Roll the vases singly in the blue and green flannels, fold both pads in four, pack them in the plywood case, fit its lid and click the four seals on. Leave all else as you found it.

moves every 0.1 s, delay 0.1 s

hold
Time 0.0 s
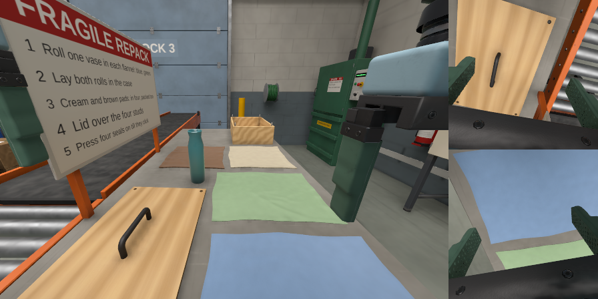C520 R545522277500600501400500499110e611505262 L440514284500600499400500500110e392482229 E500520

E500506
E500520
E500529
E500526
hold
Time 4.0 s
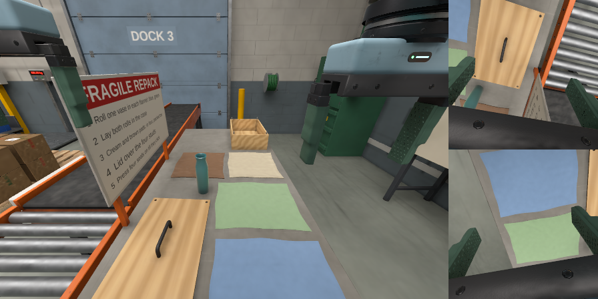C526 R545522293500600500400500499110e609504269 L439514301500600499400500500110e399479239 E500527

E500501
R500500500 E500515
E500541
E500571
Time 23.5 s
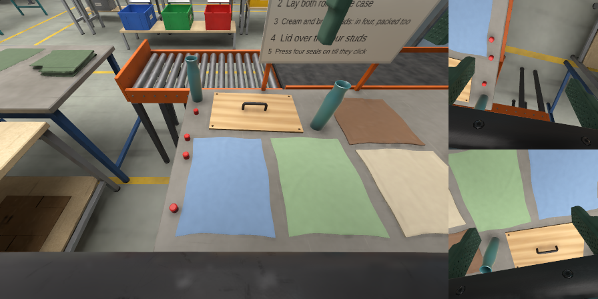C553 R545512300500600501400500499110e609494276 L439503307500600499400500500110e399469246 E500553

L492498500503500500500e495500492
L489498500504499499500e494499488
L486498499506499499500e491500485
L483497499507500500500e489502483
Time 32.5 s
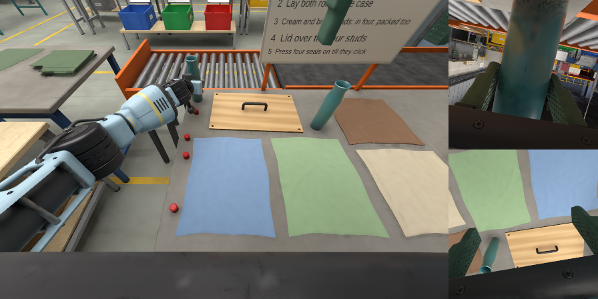C553 R545512300500600501400500499110e609494276 L471592419513534593401500514057e435560297 E500553

hold
L500500500500500500495
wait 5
L500492500
L500483499
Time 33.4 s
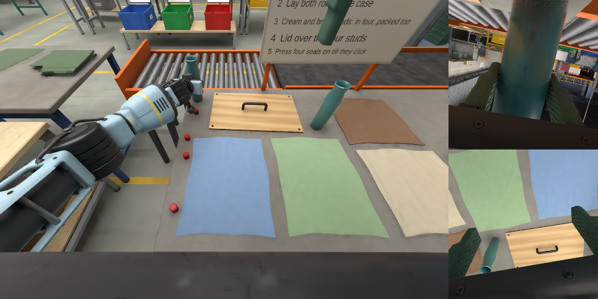C553 R545512300500600501400500499110e609494276 L471592419513534593401500514053e435560297 E500553

L501473496499501501500
L501469492498502503500e478480502
L503470483496504505500
L506474474494506507500
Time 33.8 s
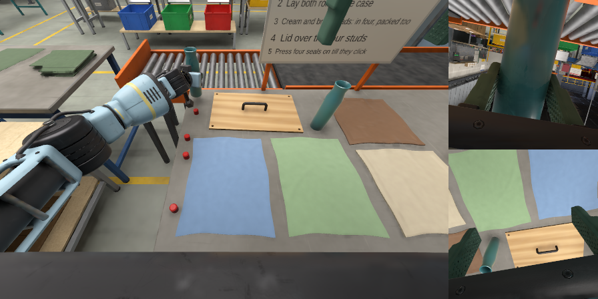C553 R545512300500600501400500499110e609494276 L471582417513536592401498515053e428555298 E500553

L508478468494507508500
L509483466494507507500
L510490467493508508500
L509494470492508509500e486483497
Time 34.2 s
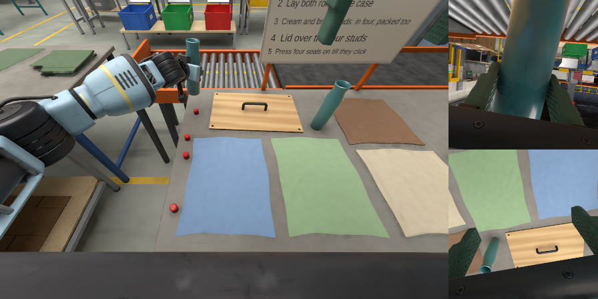C553 R545512300500600501400500499110e609494276 L474573403518546587404490525053e415547296 E500553

L508497472491508510500e490481498
L508497474492509510500e493482499
L509498474492509509500
L509497474491509510500
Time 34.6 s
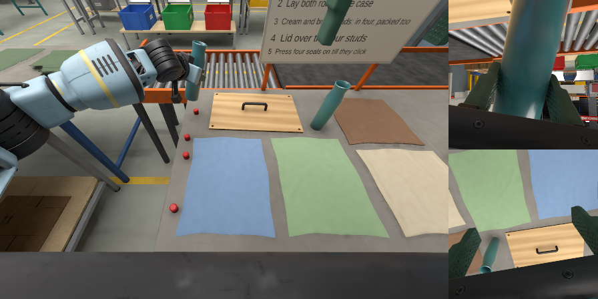C553 R545512300500600501400500499110e609494276 L478572391520559578410480539053e410540295 E500553

L508498474491509510500
L509498475492508510500
L508499475492508510500
L509499475491508509500
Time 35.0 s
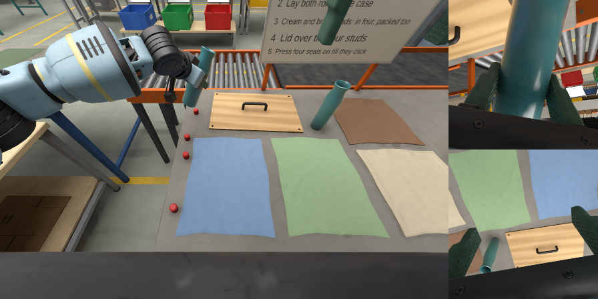C553 R545512300500600501400500499110e609494276 L481571379520572567420473553053e409534295 E500553

L508499475491508509500
L508499475492509510500e507487502
L509499474492509510500e508487502
L509499473492508510500e509488502
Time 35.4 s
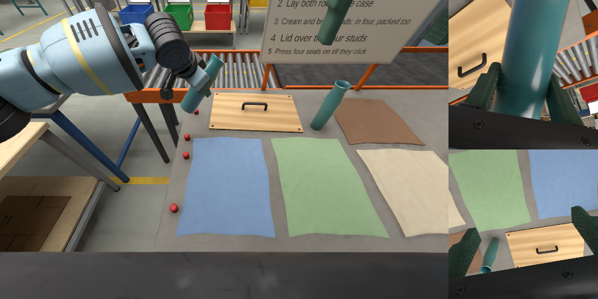C553 R545512300500600501400500499110e609494276 L485571366516583553434469569053e412528296 E500553

L508500474492508510500
L508501473491509510500
L509501472491508509500
L509502470491508509500
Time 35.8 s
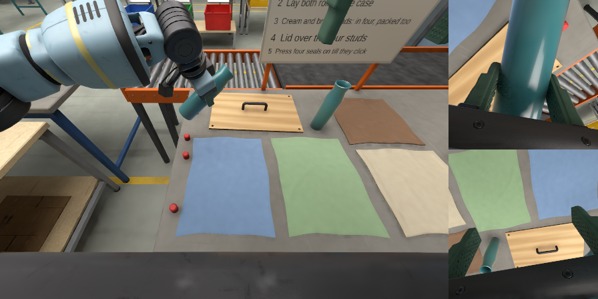C553 R545512300500600501400500499110e609494276 L489571356509591541447470579053e416525297 E500553

L510503467492508510500
L511505465492509510500e513492502
L512508463492509510500e514493502
L512510461491508510500e517497503
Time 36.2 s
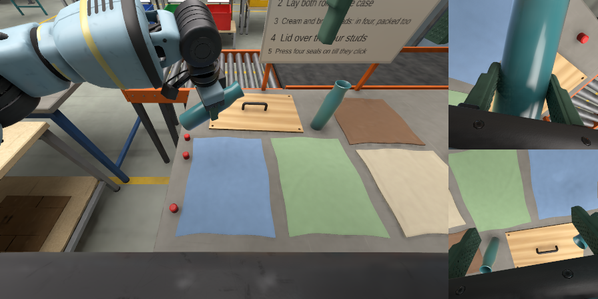C553 R545512300500600501400500499110e609494276 L493573342500596529462474589053e421523298 E500553

L512512461491508510500e520501504
L512513462491508510500e519501503
L511514464492508510500
L510515467492509509500
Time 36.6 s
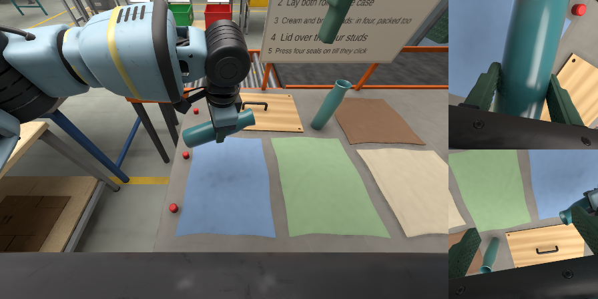C553 R545512300500600501400500499110e609494276 L498578324488598516478481596053e429522299 E500553

L509518470491509510500
L507518475491508510500
L505518481492508510500
L502520487492508509500
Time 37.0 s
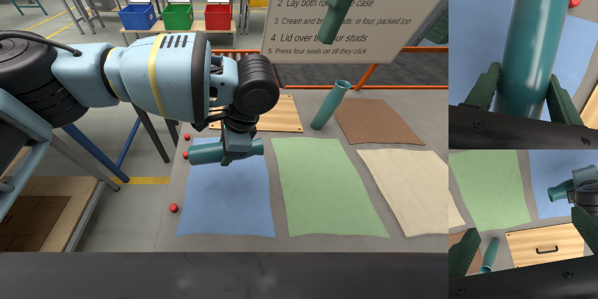C553 R545512300500600501400500499110e609494276 L502585311475597506493492599053e439526300 E500553

L501524494495505506500
L500528498498502502500
L500528500e503512500
L500526500
